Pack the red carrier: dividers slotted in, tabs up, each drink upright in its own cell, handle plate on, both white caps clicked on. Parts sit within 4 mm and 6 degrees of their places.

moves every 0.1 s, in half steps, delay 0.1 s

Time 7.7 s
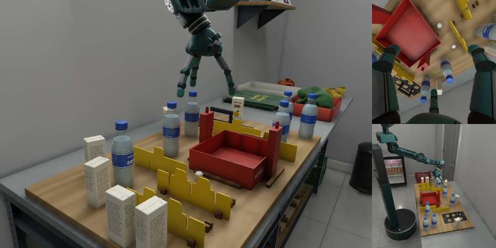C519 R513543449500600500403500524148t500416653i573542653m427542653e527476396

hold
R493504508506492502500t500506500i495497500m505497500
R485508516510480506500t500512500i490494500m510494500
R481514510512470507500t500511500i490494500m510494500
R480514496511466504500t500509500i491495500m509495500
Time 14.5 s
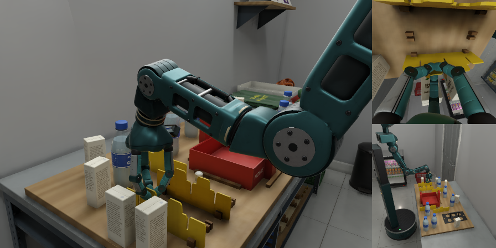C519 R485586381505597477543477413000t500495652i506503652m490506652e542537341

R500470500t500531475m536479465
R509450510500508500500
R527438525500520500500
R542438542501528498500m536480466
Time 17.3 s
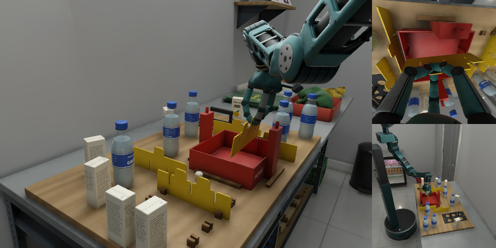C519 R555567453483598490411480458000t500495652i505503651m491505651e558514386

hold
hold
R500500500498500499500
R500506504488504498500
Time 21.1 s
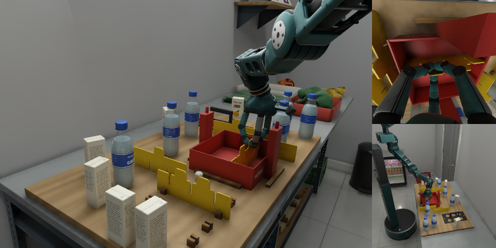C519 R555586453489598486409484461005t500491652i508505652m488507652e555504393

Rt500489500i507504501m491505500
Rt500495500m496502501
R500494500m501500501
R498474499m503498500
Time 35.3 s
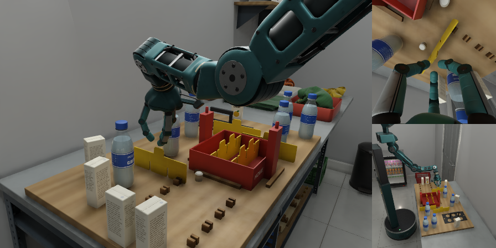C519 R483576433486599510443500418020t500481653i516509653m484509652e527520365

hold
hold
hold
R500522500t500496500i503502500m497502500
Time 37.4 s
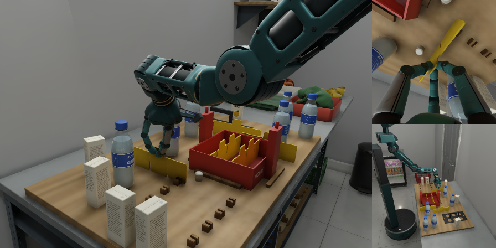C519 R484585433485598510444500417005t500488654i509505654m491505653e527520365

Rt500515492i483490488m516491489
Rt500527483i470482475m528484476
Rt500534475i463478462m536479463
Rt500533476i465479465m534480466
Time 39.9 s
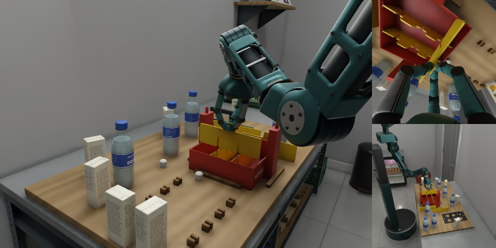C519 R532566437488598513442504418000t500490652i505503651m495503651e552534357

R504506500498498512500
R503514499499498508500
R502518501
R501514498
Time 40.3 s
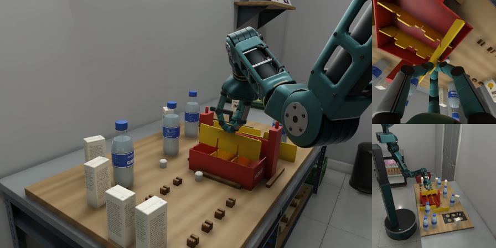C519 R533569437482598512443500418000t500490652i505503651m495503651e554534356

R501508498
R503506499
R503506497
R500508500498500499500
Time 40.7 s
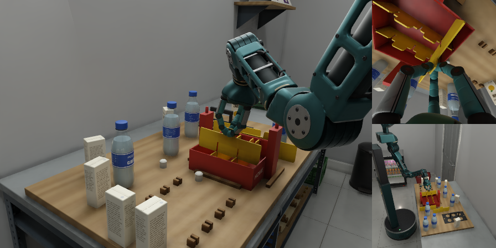C519 R533571436482598513443500418000t500490652i505503651m495503651e555535355

R497514503495500496500
R494516504494500493500
R492516503497500492500
R495510502
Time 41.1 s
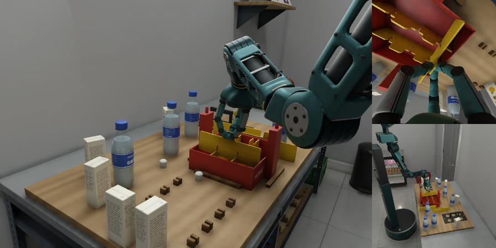C519 R532574437485598509443499418000t500490652i505503651m495503651e553534357

hold
R502498501500500500500
hold
R500502500
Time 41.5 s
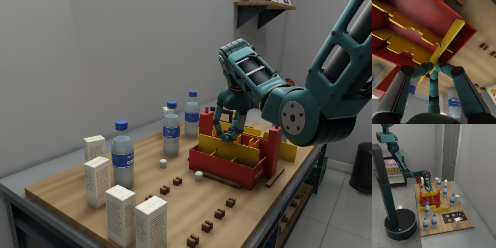C519 R532574437487599509443500418000t500490652i505503651m495503651e553534358

R500510500
R500520500
R501528498
R501532498
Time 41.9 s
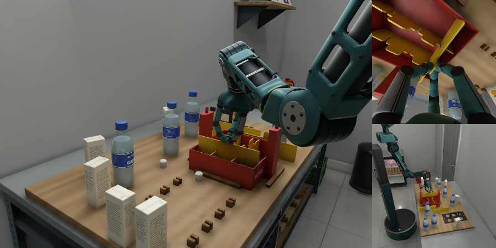C519 R532577437487599509443500418000t500490652i505503651m495503651e553534357

R500532500
R500526500
R500516500
hold
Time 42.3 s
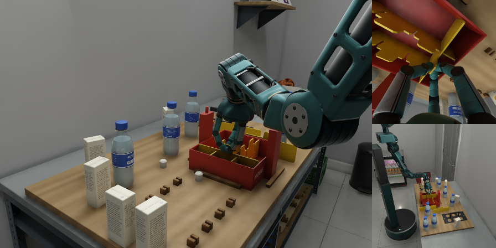C519 R532584437487599509443500418000t500490652i505503651m495503651e553534356

hold
R500500500
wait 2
Rt500525484i471483475m528484476
Rt500509495i489494493m511494493
Rt500499500i501500500m499500500
Rt500499500
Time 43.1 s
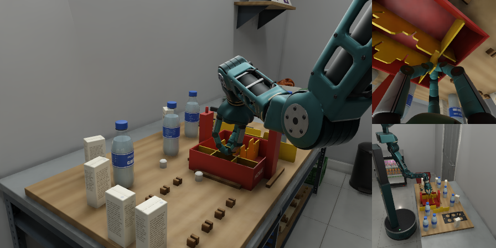C519 R532584437487599509443500418001t500488653i506504652m494504652e553534356

Rt500499500i501501500m499501500
Rt500499499i501501499m499501499
Rt500495499i506504499m494503499
Rt500493499i509505500m491505500
Rt500494500i509505501m492505501
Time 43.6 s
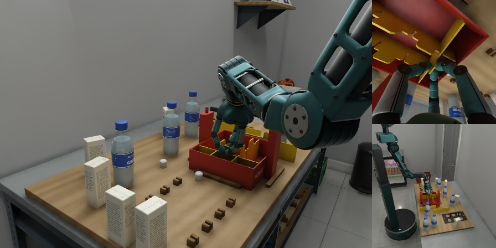C519 R532584437487599509443500418013t500483652i512507651m488507651e554534356

Rt500499500i505503501m496503501
R500496500i501501501m499501501
R500476500
R502450501498502499500
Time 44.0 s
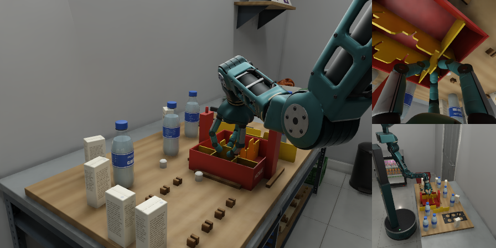C519 R532582437487599509443500418020t500482652i516509653m484509652e553534356

R509424505497502497500t500500501
R515408510498504495500
R520400514496506494500
R524400516494506493500
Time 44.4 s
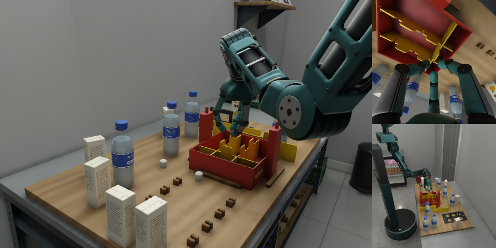C519 R535563439490599508441500419020t500482653i516509653m484509652e552531363

R525400518492506493500
R523402518492506493500
R522408515494506493500
R519422512496506494500
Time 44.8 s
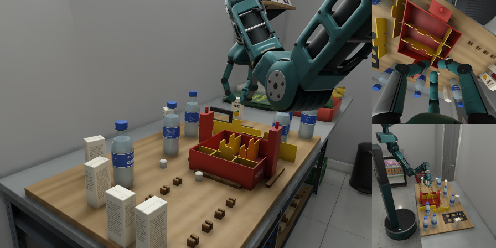C519 R540542443495600504437500422020t500482653i516509653m484509652e549522375

R512454507
R504486501
hold
hold
B500500502
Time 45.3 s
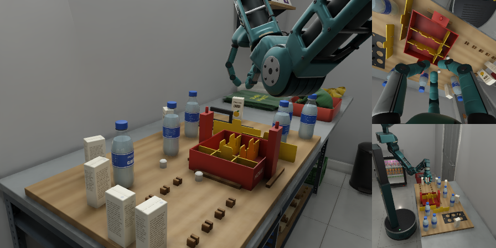C519 R542536443497600503436500423020t500482653i516509653m484509652e549519378

B500500506
B499500513
B498500521
B498500528
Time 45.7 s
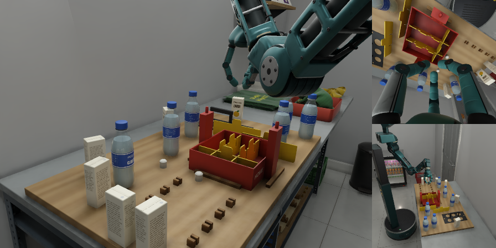C519 R538537442496600503439500421020t500482653i516509653m484509652e547519377

B497500534
R498498499 B497500540
B496500546
R498500499 B496500552
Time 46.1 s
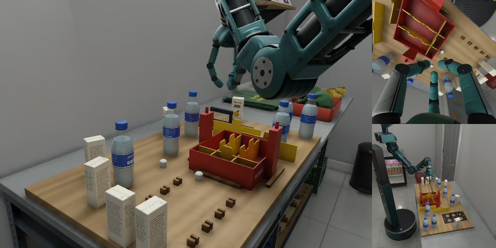C519 R525536435496600502448500414020t500482653i516509653m484509652e541519372

B495500557
B495500562
B495500566
B495500571
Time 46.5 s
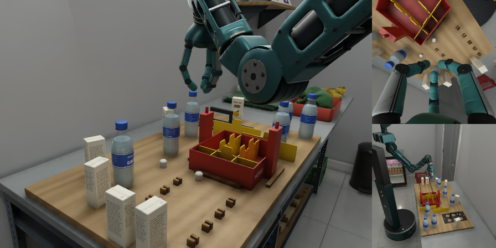C519 R509536423496600502463500407020t500482653i516509653m484509652e536519365

B494500575
B493500578
R501500498500498500500 B493500580
B494500582
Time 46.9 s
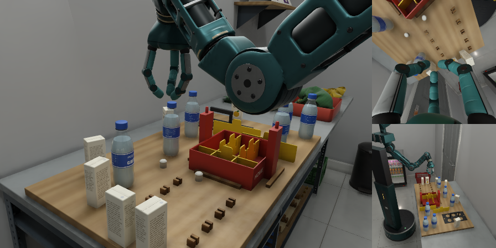C519 R487537400496600501488500401020t500482653i516509653m484509652e528519349

B494499584
B493499585
B493499586
R500498500 B493499585
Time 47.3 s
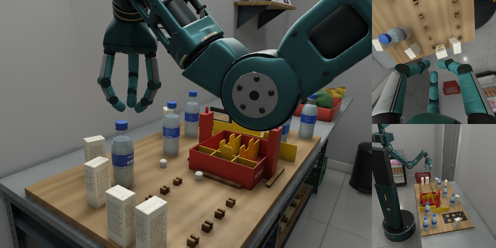C519 R473537372496600500514500401020t500482653i516509653m484509652e525519333

B493499584
B493500582
B494500580
B494500578
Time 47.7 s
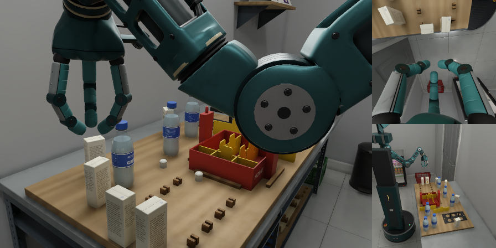C519 R466536342496600498538500408020t500482653i516509653m484509652e526519317

B494500575
B494500571
B494500567
R501500503 B495500562
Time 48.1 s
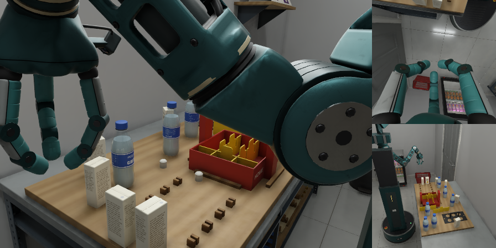C519 R466536315496600498557500418020t500482653i516509653m484509652e530519304

B496500557
B496500552
B496500546
B496500540
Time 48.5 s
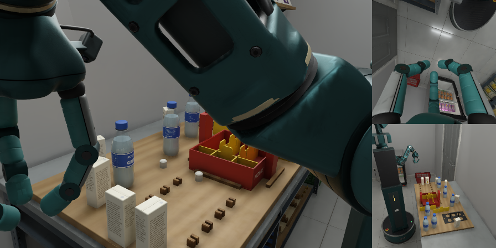C519 R470536296497600497570500428020t500482653i516509653m484509652e535519295

B497500533
B498500526
R499500502500502500500 B499500520
B499500513
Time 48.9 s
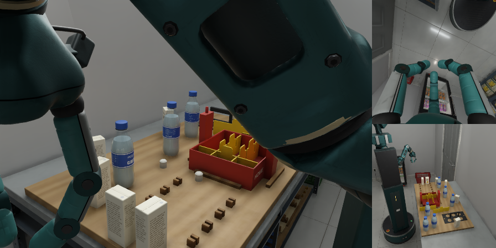C519 R473536286497600497575500434020t500482653i516509653m484509652e538519290

B499500506
R499500502 B497500501
B490500498
B480500495
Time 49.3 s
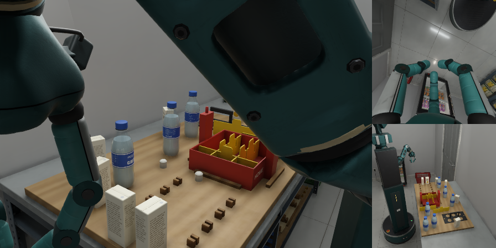C519 R474537286497600497575500434020t500482653i516509653m484509652e539519292

B471500493
B463500492
B455500491
B448500489
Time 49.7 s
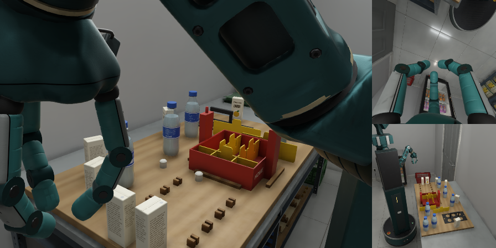C519 R477537305497600497574500433020t500482653i516509653m484509652e542519308

B442501487
B437501486
B434501487
B432501486
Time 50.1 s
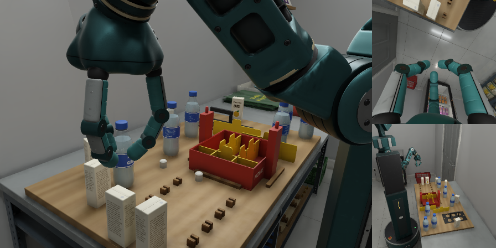C519 R483537335497600497571500430020t500482653i516509653m484509652e549519336

B430501485
B430501485
B432501486
B436501486
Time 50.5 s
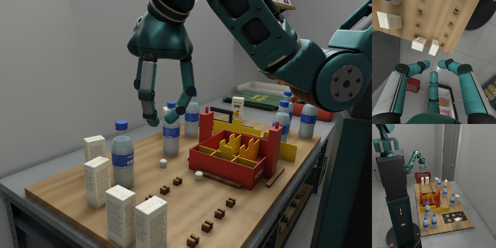C519 R493536370497600497568500426020t500482653i516509653m484509652e558519368

B440501487
B444501488
B451500490
B458500492
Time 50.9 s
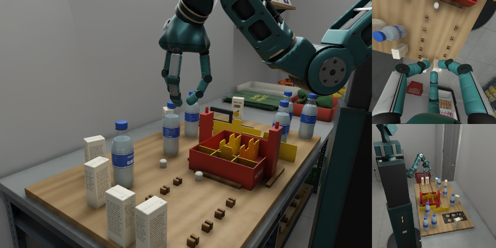C519 R501536398497600497565500424020t500482653i516509653m484509652e566519393

B466500492
B475500493
B484500496
B493500499
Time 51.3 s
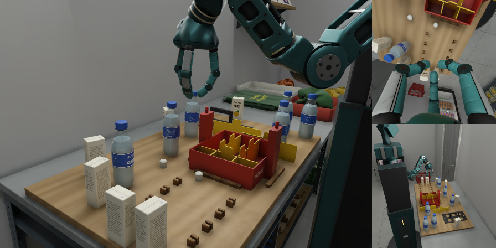C519 R506536411496600497564500423020t500482653i516509653m484509652e571519404

hold
B499500499
hold
B497500499
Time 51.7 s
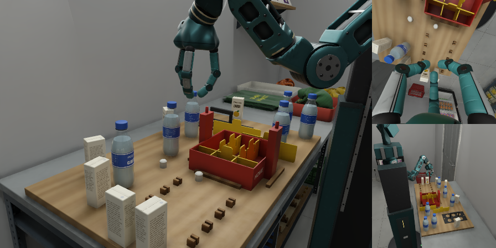C519 R506537410497600498564500423020t500482653i516509653m484509652e571519405

B496500499
B495500499
B494500498
B493500498
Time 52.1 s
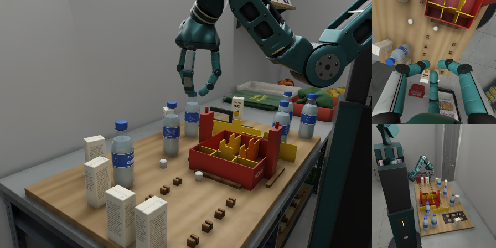C519 R507536413497600497563500423020t500482653i516509653m484509652e572519407

B493500498
B492500498
B491500498
B491500498
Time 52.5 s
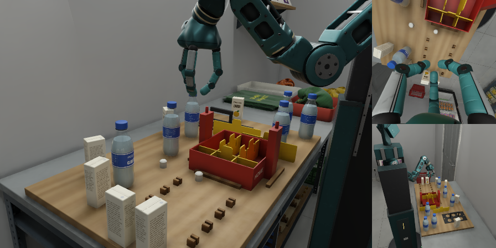C519 R508537417497600497563500422020t500482653i516509653m484509652e573519411

B491500498
B490500498
B490500498
B489500498
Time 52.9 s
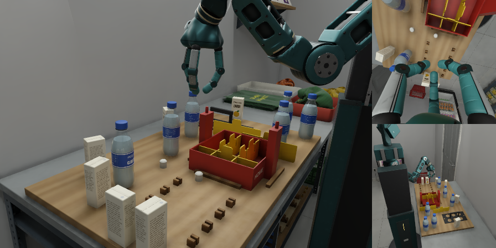C519 R510537422497600497562500422020t500482653i516509653m484509652e575519415

B489500498
B489500498
B490500497
B489500497
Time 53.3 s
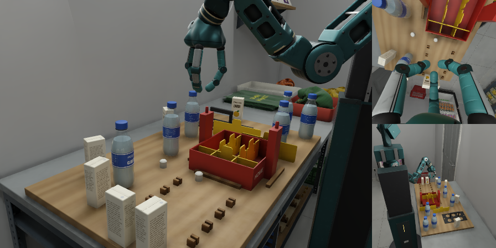C519 R512536427496600497562500421020t500482653i516509653m484509652e577519420

B489500498
B490500498
B490500498
B490500498
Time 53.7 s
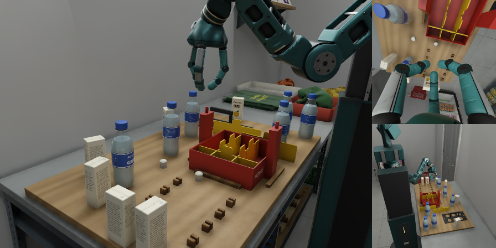C519 R513536432496600497561500421020t500482653i516509653m484509652e578519424

B491500498
B492500498
B492500498
B493500498
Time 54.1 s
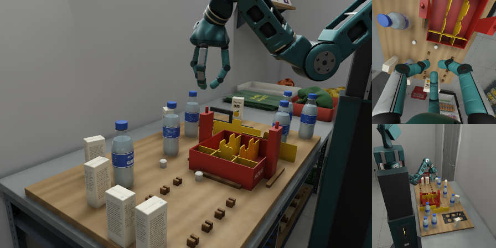C519 R515536436496600497561500421020t500482653i516509653m484509652e580519428

B494500499
B494500499
B495500499
B496500499
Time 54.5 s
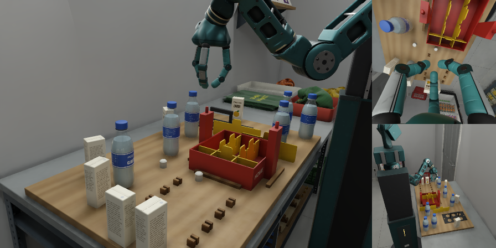C519 R516536439496600497561500420020t500482653i516509653m484509652e581519431

B497500499
B498500500
hold
hold
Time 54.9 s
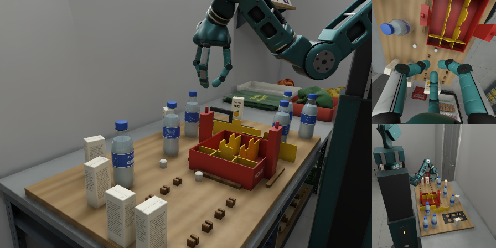C519 R517536440496600497560500420020t500482653i516509653m484509652e581519431

hold
hold
hold
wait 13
R511512521t500496500i503502500m497502500
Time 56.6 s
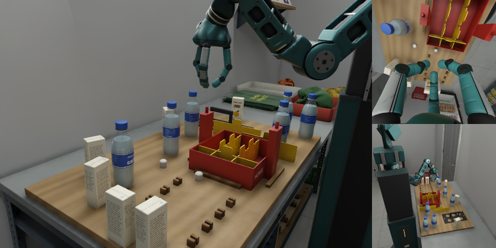C519 R517536440496600497560500420020t500482653i516509653m484509652e581519431

R524526544500502500500
R538538568501504498500
R545544582501504498500
R547548589501504498500
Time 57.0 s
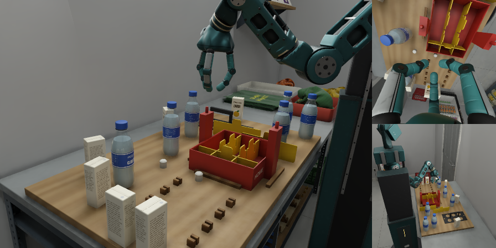C519 R522543451497600498559500419027t500478653i519511653m481511652e589525438

R548550587503506499500
R548550587503506499500
R548550587503506499500
R548550587501508498500
